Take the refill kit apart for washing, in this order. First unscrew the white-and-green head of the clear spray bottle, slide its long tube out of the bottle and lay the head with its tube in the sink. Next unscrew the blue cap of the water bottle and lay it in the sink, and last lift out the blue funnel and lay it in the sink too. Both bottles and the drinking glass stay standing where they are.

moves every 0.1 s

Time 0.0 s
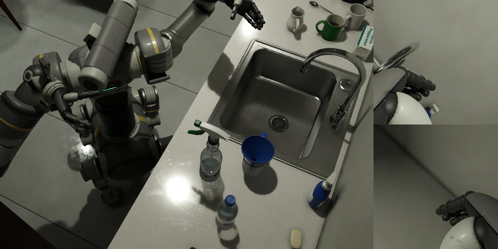C559 R442705386600499493493501400081t513490603i518589604m503590605r489590602l476588586e358759373 L547713474507502400405471493081t513510603i518411604m503411605r489410602l476412586e517774556

hold
Lm500501500
Li498500500m500516499r500509501l500502501
Li496500500m500537488r500536496l502520506
Li496500500m501547468r502554473l505545497
Li497500500m502536463r502545457l506552473
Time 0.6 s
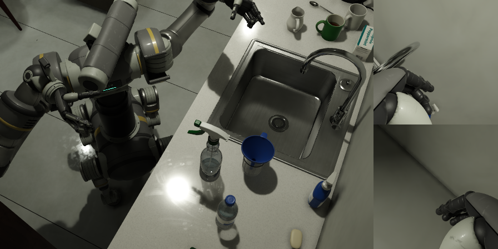C559 R442705386600499493493501400081t513490603i518589604m503590605r489590602l476588586e358759373 L547713474507502400405471493065t513510603i514411604m504455585r490457589l479445589e517774556

Lm501517472r502521461l504534460
Lm501504488
Lm500501494l500500487
Lm500500496r500500496l500499496
R505503499500499502500 L498500498503500499500t500497501i500503501l500500498
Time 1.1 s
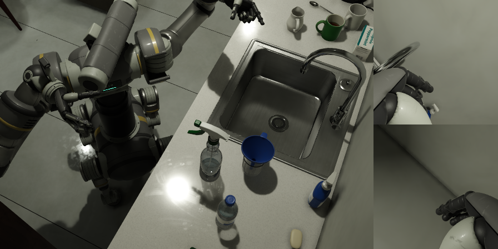C559 R442705386600499493493501400081t513490603i518589604m503590605r489590602l476588586e358759373 L547713474507502400405471493061t513511603i513411604m505463563r491467557l482467551e517774556

R512507497500496505500 L495499496507501498500t500493501i500507501
R523513494499493509500 L491498492512501497500t500490501i500510501
R533520492498490512500 L488497488517502496500t500489500i500510500
R538527491497487513500 L485497483521504494500t500489500i500510500
R540531492496486513500 L484497479522506493500t500490500i500506500
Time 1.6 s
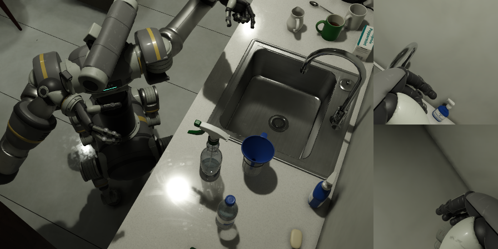C559 R458717383598519510511498401081t513490603i518589604m503590605r489590602l476588586e364763371 L541713467504532405402481490039t513496604i513426605m505463562r491467556l482468550e519761554

R539535494496486513500 L484498476522508493500t500495500i500506500
R538536495496485512500 L485499473521510493500t500493500i500507500
R536538496497485511500 L486500470520512493500t501475496i501525496m500500498r500499498l501499498
R535540496497485511500 L487502467520513493500t500499500i500501500m501500500r500499500l501500500
R534541497497485509500 L488504465519514493500
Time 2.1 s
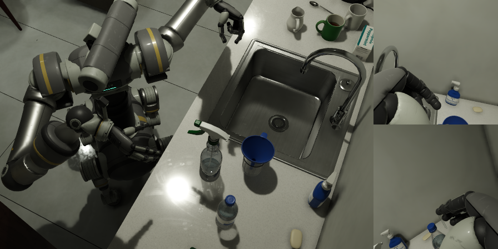C559 R478738382584541535539497408081t513490603i518589604m503590605r489590602l476588586e373772370 L532714452493567426400496507017t513481604i513440605m505463562r492466555l482467550e524739546

R532542497498485508500 L489505463518516493500m500500501r500500501l500500501
R531543498498486507500 L490507462516517493500
R530544499499486506500 L490508461515518494500
R529545500500487504500 L491509461514519495500
R528545500500488502500 L491511460513520495500
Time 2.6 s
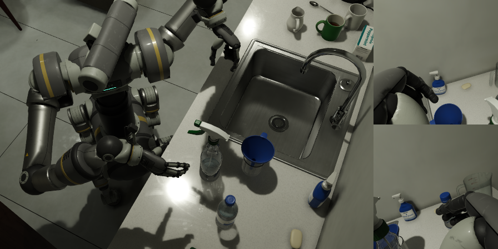C559 R494763382567550554563501422081t513490603i518589604m503590605r489590602l476588586e382783371 L526719431481587454408501540030t513490604i513431605m505463562r492466556l482467550e528722531

R527546502500489501500 L492512460512521495500
R527546504500490500500 L493513461511522495500
R526545504501492499500 L495514463509523496500
R525542504502494498500 L496516464507523496500
R522535504502496498500 L497517465505524496500
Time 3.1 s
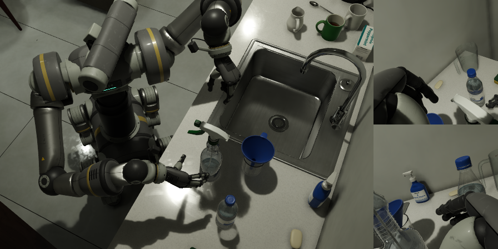C559 R509787384558548565574501433081t513490603i518589604m503590605r489590602l476588586e392797376 L523727411476595481433498574030t513490604i513431605m505463562r492466556l482467550e533713512

R516525504501498498500 L497518467504524497500
R509514502500499498500 L498519470502523497500
L499519473499523498500
L500515479498519499500
R501500501 L501511486498513499500
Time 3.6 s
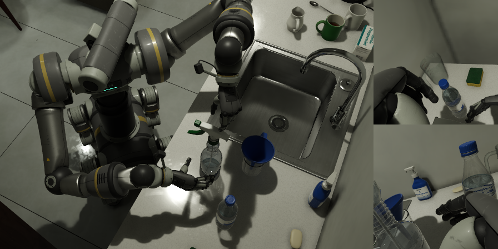C559 R512793385558547566575500434081t513490603i518589604m503590605r489590602l476588586e395801378 L523736397475596493468499595030t513490604i513431605m505463562r492466556l482467550e540716498

L500507492499508499500
hold
hold
R500501501 L500501501
R504505506 L499506502500498500500
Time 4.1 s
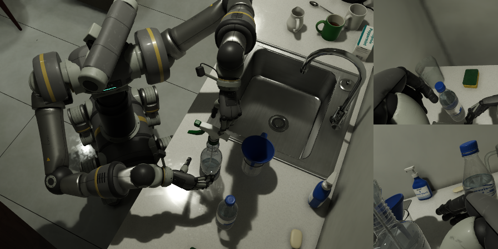C559 R512793386558547566575500434081t513490603i518589604m503590605r489590602l476588586e395801378 L522738396475597493472500596030t513490604i513431605m505463562r492466556l482467550e541717496

R508510513 L499512502500497500500
R512514519 L499518503500496500500
R515516520 L499520503500496500500
R514514517 L499518501
R512511513 L500514500
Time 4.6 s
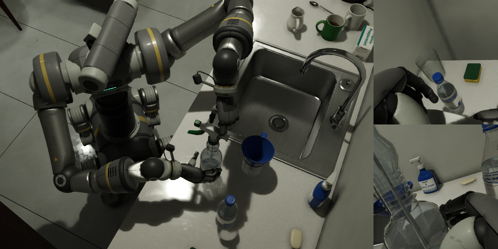C559 R519800395558547566575500434081t513490603i518589604m503590605r489590602l476588586e400805381 L522747397476597492467500594030t513490604i513431605m505463562r492466556l482467550e542720498

R510509511 L500512500
R508508509 L500510500
R504504505 L500506500
R501501502
hold
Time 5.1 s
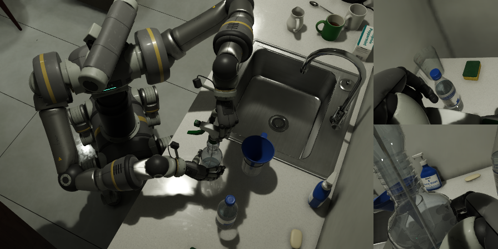C559 R522803398558547566575500434081t513490603i518590604m503590605r489590602l476588586e403807383 L522751397475597492467500594030t513491604i513431605m505463562r492466556l482467550e543721499

hold
Rt500503501m500497500r500497500l500498501
Rt500505501m500495500r500495500l500497502
Rm500495500r500495500
Rt500504500m500495500r500495500
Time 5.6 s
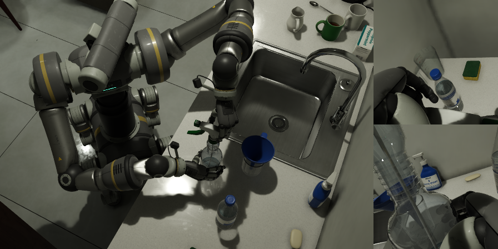C559 R522803398558547566575500434080t513494604i518590604m503585605r490585602l476585587e403807383 L522751397476597492467500594030t513491604i513431605m505463562r492466556l482467550e543721499

Rt500506500m500495500r500495500l500497502
Rm500495500r500495500l500496502
Rt500506500m500495500r500495500
Rt500501500m500495500r500495500l500497501
Rt500507501i500497501m500499500r500499500
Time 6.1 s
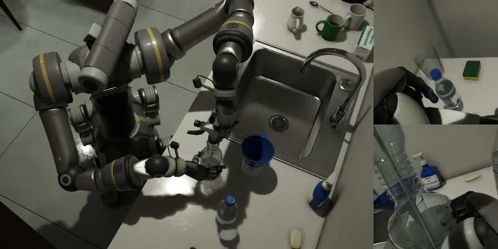C559 R522803398558547566575500434073t513498604i518589604m503579605r489579602l476580590e403807383 L522751397476597492467500594030t513491604i513431605m505463562r492466556l482467550e543721499

Rt501525499i500488503m500494500r500497500
Rt502543494i499479504m500490500
Rt503548489i499477503m500487499r500493500
R500501500t503547487i499478502m500484498r500491501 L500500500500496500500
R500502500t503545487i500479502m500484498l501498501 L500500501500489500500
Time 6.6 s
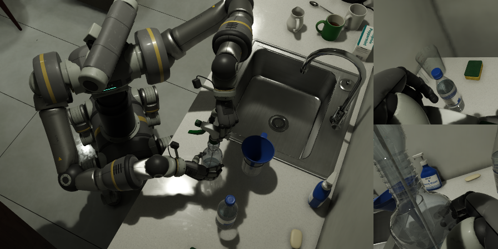C559 R522803398558547566575499434060t514506605i517580606m503578605r489578602l476580590e403807383 L522751397476597491462500593030t513491604i513431605m505463562r492466556l482467550e543721499

R500504500r501491500 L499500501500484500500
R500505500 L499500500500481500500
R500506500 L500500500500481500500
L500500500500481500500
Rt500542488r500491500 L500500500500481500500
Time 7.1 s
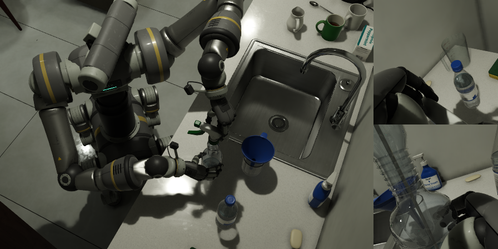C559 R522803398559547566575499434059t515507605i518580607m503577605r490577602l477578591e403808383 L522751397481597483433500574031t509491604i514431605m505463562r492466556l482467550e535711499

L500500500500481499500i499500500e485483495
L500501500500481499500t506499500e493491492
L499501499499481500500t510498501e499497489
L500501499499480500500t513498501e500498486
Rt500543488i499484502m500486499r500492500 L500501499500480500500t517498502i497499500e500498484
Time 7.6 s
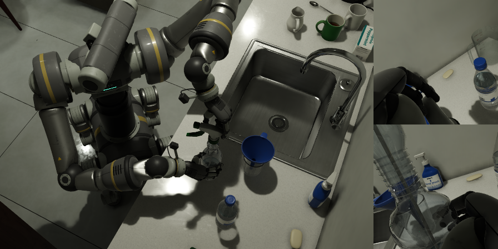C559 R522803399558546567576499435059t514506605i518579607m504577605r490577602l477578591e403807383 L522751397488597477412500547032t502492603i515431606m505463562r492466556l482467550e532707495

L500501500500479500500t519497502e497495484
L500501499500479500500t520497502i496499500e495493483
L499501499500480500500t514497501i497501500e497496481
L499500499500480500500t500490499i500510499m500500499r500500499l500500499e500499480
L500500499500484500500t496481497i503520497m500500497r500500497l500500498e501501483
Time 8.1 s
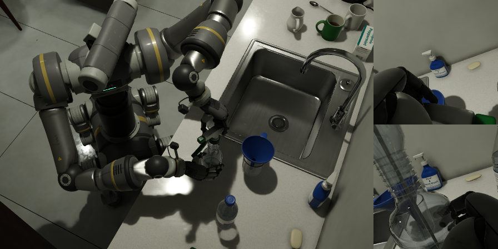C559 R522803398558546567576499435060t514506605i518582606m504577605r490577602l477578591e403808383 L521751397497597475401500512025t517487605i512436605m505463562r492466555l482467550e532705485

L500500499500492500500t494502500i501498500m500500501r500501500l500501500
Lt496507500m500500501r500500501l500500501
Lt497511500i499487501
L501500500500500500500t499505500i500495500
Lt500501500i500499500
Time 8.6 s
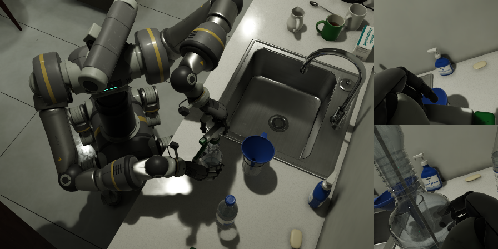C559 R522803398559546566575499434060t515506605i518582606m504576605r490577602l477578591e403808383 L522751397498597474400500508032t512492605i513430605m505463562r492466556l482467550e531705483

Rt498543488r500493500
L500495500
L500488499
L500484499
L501485499
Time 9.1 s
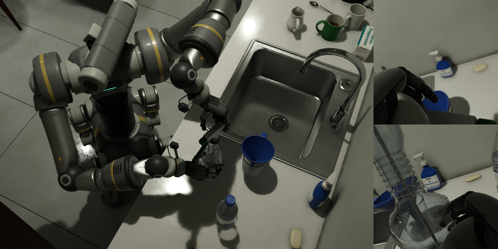C559 R522803398559546566575499434060t514506605i518582606m504576605r490577602l477578591e403808383 L521746397498597474400500508031t512491605i513431606m505463562r492466556l482467550e530704483

L501491500
L500497500
hold
hold
hold
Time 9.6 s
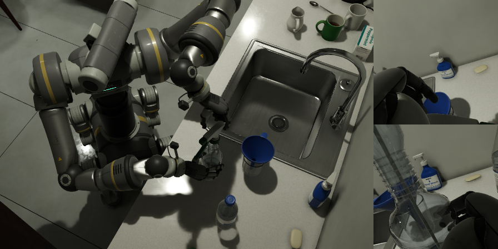C559 R522803398559546566575499434060t514506605i518582606m504576605r490577602l477578591e403808383 L521744397498597474400500508031t512491605i513431606m505463562r492466556l482467550e530704484

hold
hold
L501501499
hold
Rt497543488i499482502
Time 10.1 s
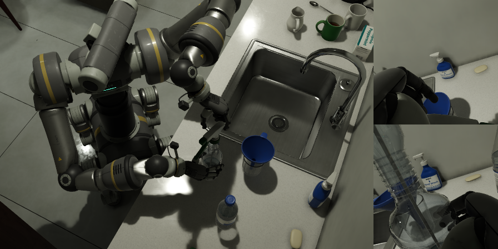C559 R522803398559546566575499434060t514506605i518582606m504576605r490577602l477578591e403808383 L522744397498597474400500508031t512491605i513431606m505463562r492466556l482467550e530704484

hold
hold
L496500500501508496500t501497500i500503500
L492499502502517491500t501494500i500506500
L491499504502521489500t500491500i500509500
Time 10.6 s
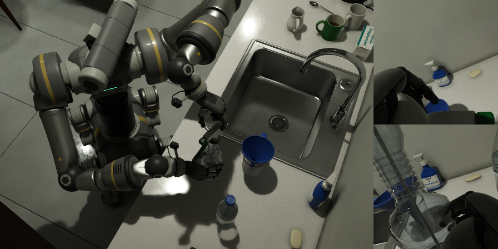C559 R522803398559546566575499434060t514506605i518581607m504576605r490577602l477578591e403808383 L519744398502597476403508525026t513487605i513435606m505463562r492466556l482467550e530704485

L491499504502521489500t500489500i500511500
L490499503502521490500t500489500i500511500
Rt497543487i499484501 L490500503502521490500t500489500i500511500e509509509
L491500504502521490500t500490500i500506500e510511509
L491500504502520490500t500496500i501506500e509510509
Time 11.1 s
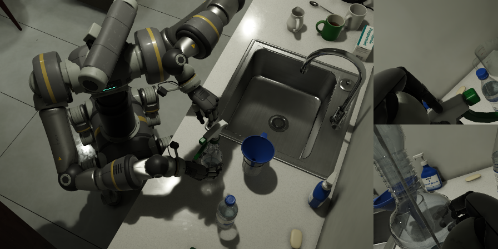C559 R522803399559546566575499434059t513506605i518579607m504577605r490577602l477578591e403808383 L514743400513596477425525561003t513472605i513449606m505463562r492466556l482467550e534708491

L490500503502520490500t500498500i500502500
Rm501485498r500491501 L491501503502519490500t501490496i502512496m500500499r500500499l501500499
L495509502501511494500t500498500i500501500m500500501r500500499
L499516499i500499500r500501500
L500516491500501500500m500500501r500500501
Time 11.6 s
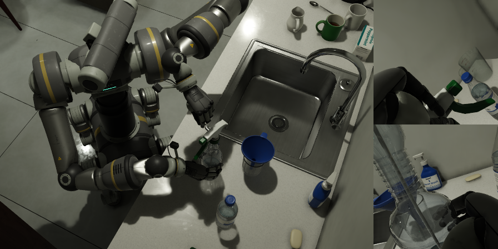C559 R522803398559547566575499434059t514506605i518579607m504577605r490577603l477578591e403807384 L511747401519595475443531576000t513469605i514453605m505464563r492467555l482467550e538712494

L500512483l500500501
L504506478
Ri500487502r501492500 L508502476
L514501479
L519501482
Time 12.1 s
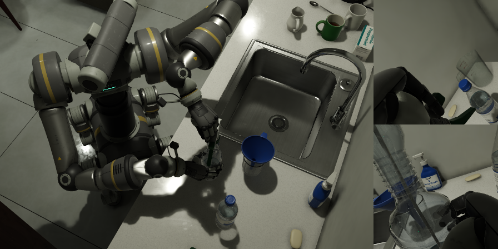C559 R522803398558547566575499434060t514506605i519581607m505577605r491577603l477578591e403807384 L515750390519595475443531576000t513470605i514453605m505463563r492466556l482467550e537710486

L523500487r500500499
R500505499500500501500 L524500493
L525500500i499499501
L525500505
L523500511e513520515
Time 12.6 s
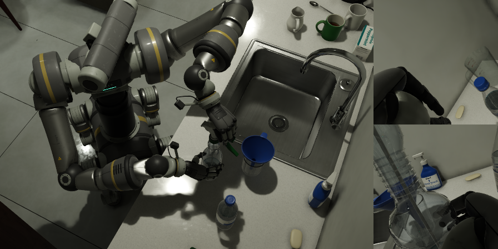C559 R522803398558547567575500434060t514506605i519581607m505577605r491577603l477578591e403807383 L528749389519595475443531576000t514470605i513451606m505463563r492466555l482467550e541716489

L519500516e513522517
L514501520t498500499
Ri498486502m499486499 L509501523
L502501524
L496501524t498502500i500500499
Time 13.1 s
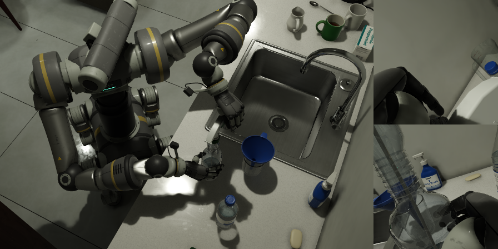C559 R522803398558547567575499434061t513506605i518583606m504577606r491577603l477578591e403807383 L533749401519595475443531576000t512468604i513451606m505463563r492466555l482467550e547728499

L490500522t499503501
L486500519
L481500514
L477500509
L475500503
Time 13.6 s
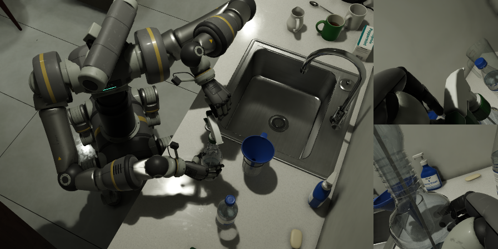C559 R522803398558547567575499434061t513506605i518583606m504577606r491577603l477578591e403807383 L523749409519595475443531576000t511470604i513452605m505463563r492466555l482467550e547729503

L476500497t501501500
L478500491t501500500
L480500486
L484500481t501499500
L488501477i500501500
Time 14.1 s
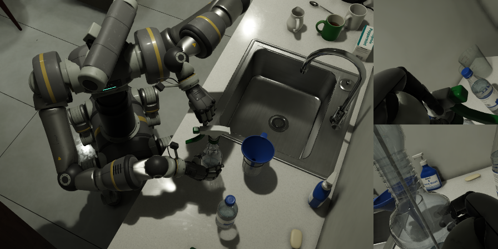C559 R522803398558547567575499434061t513506605i518583606m504577606r491577603l477578591e403807383 L512749403519595475443531576000t512470604i513452605m505463563r492466555l482467550e539715497

L495501474
L501500474i500500501
L508500476
L513500478e502502486
L519501482i500499500
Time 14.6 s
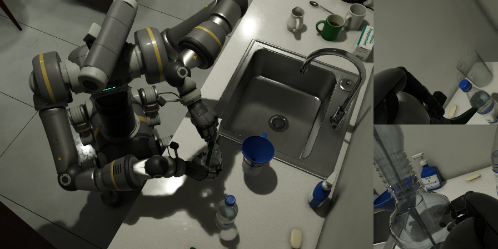C559 R522803398558546567575499434061t513506605i518583606m504577606r491577603l477578591e403807383 L515749390519595475443531576000t513470605i513452606m505463563r492466555l482467550e536710486

L522501486
L524500493
L525500499
L525500505
L523500510
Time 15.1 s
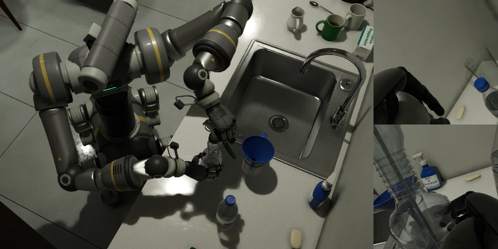C559 R522803398558547567575499434061t513506605i518583606m504577606r491577603l477578591e403807383 L528749389518595475443531576000t513470605i514452606m505463563r492466555l482467550e541716489

Rt499543488r499492500 L520500516
L515500520
L509500522
L503500524
L497501524
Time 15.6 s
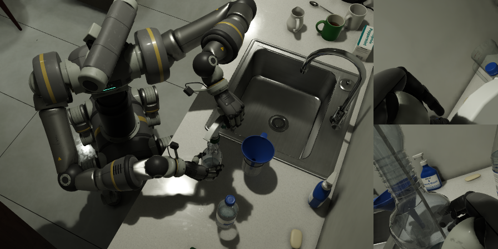C559 R522803398558547567575499434061t513506605i518583606m504577606r490577603l477578591e403807383 L533749401519595475443531576000t513470605i514452606m505463563r492466555l482467550e546727499

L491501522
L486500519
L482500515
L479500510
L479500505
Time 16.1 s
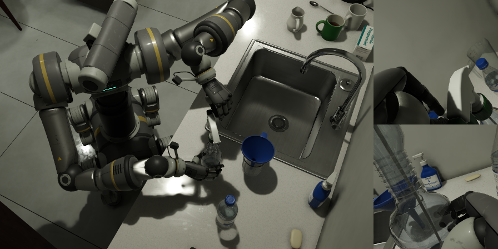C559 R522803398558547566575499434061t513506605i518583606m504577606r490577603l477578591e403807383 L524748409519595475443531576000t513470605i514452606m505463563r492466555l482467550e546729504

L483500501
L489501499
L495501498e499496496
Le501500498
L500500500
